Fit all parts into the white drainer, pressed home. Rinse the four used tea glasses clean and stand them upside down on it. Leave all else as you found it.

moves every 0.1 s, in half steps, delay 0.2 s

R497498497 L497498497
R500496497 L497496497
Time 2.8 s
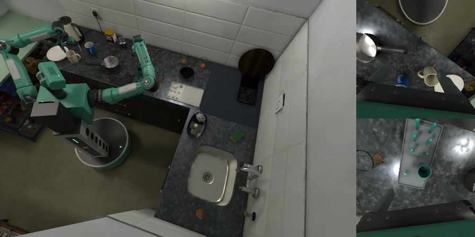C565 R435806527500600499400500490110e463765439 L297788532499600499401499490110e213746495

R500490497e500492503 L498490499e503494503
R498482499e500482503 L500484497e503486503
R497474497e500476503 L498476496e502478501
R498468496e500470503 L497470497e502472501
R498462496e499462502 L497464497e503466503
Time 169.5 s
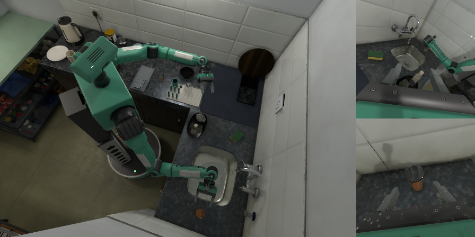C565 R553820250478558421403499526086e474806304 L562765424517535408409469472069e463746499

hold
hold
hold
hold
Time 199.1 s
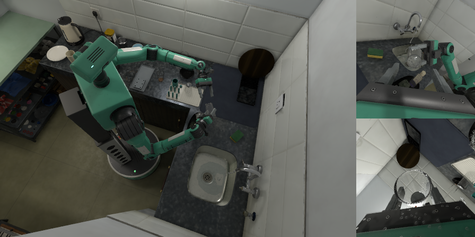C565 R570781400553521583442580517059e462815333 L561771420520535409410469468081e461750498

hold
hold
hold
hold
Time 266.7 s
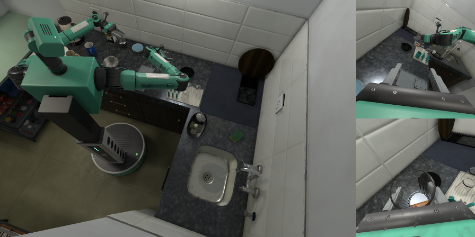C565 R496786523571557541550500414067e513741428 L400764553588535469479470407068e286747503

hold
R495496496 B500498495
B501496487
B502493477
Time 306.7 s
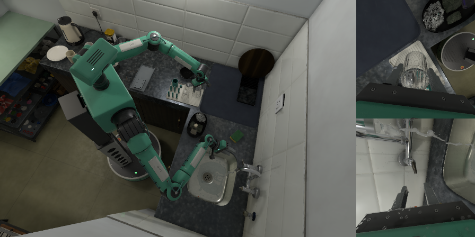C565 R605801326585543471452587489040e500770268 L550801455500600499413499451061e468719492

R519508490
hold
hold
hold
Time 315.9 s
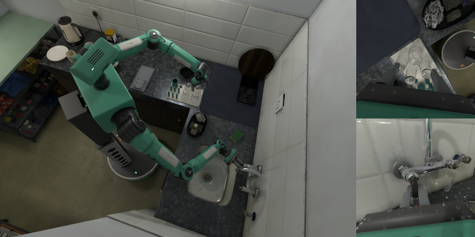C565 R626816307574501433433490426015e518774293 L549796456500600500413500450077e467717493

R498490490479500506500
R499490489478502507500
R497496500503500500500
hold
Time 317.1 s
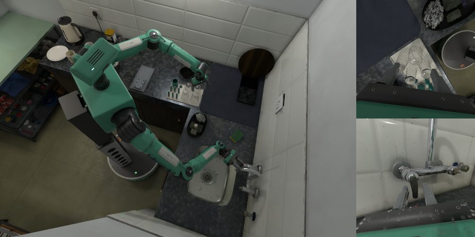C565 R626816306574496433434481428036e519774293 L549796456500600500413500450077e467717493

R480498517
R464496530
R448492542
R441482550
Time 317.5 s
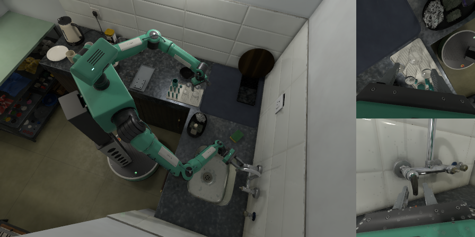C565 R623816309574496433434481428036e518775293 L549797456500600500413500450077e467717493

R446462548
R455446540
R465450528
R477460517
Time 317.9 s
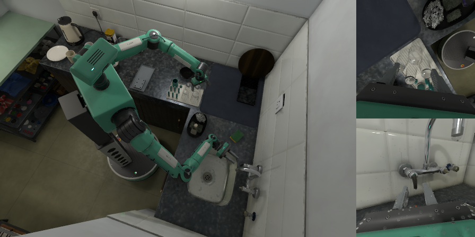C565 R612810319574496433434481427036e516776291 L549796456500600500413500450077e467717493

R488478508
hold
hold
hold
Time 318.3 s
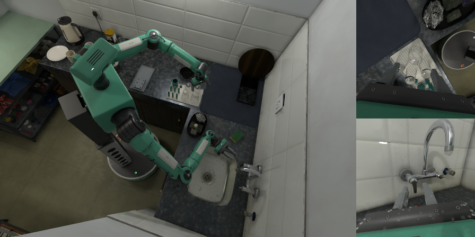C565 R608804322574496433434481428036e516774288 L549796456500600500413500450077e467717493

hold
hold
hold
hold
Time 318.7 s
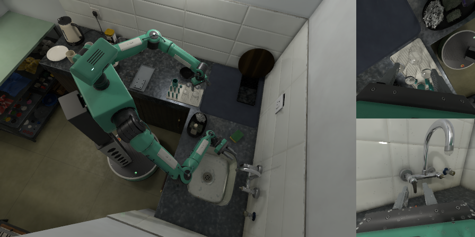C565 R608804322574496433434481428036e516774288 L549796456500600500413500450077e467717493

hold
hold
hold
hold
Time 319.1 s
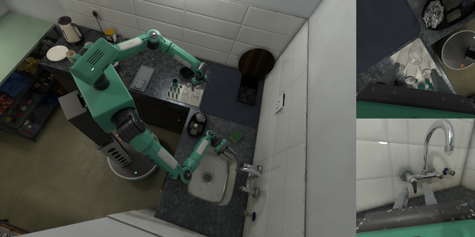C565 R608804322574496433434481428036e516774288 L549796456500600500413500450077e467717493

hold
hold
hold
hold
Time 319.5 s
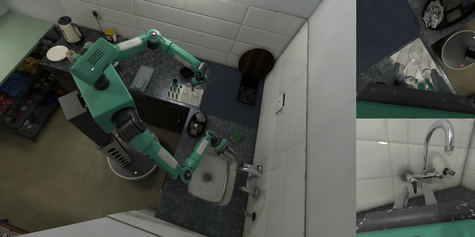C565 R608804322574496433434481428036e516774288 L549796456500600500413500450077e467717493

hold
hold
hold
hold
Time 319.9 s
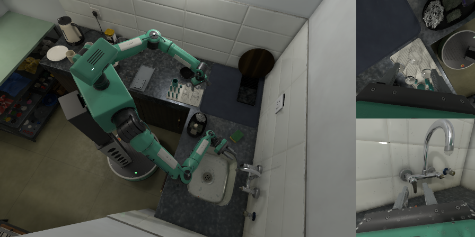C565 R608804322574496433434481428036e516774288 L549796456500600500413500450077e467717493

done
